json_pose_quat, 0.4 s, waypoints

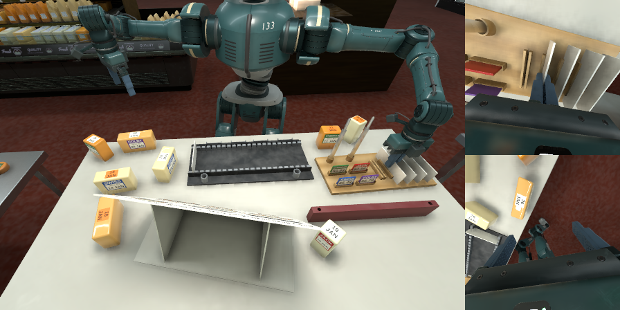R 300 -422 233, 0 1 -100, -56 -83 -1, 110. L 329 534 50, -1 0 -100, -29 96 0, 2. Base. Camera 894 108 595, -67 -15 -73, -20 98 -2
{"right": {"position": [0.300, -0.422, 0.233], "rotation": [0.005, -0.956, 0.292, 0.002], "gripper": 0.110}, "left": {"position": [0.329, 0.534, 0.050], "rotation": [0.003, 0.146, -0.989, -0.001], "gripper": 0.002}, "base": [0.000, 0.000, 0.000]}

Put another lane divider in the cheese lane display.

{"left": {"position": [0.342, 0.516, 0.105], "rotation": [0.002, 0.146, -0.989, -0.001], "gripper": 0.000}}
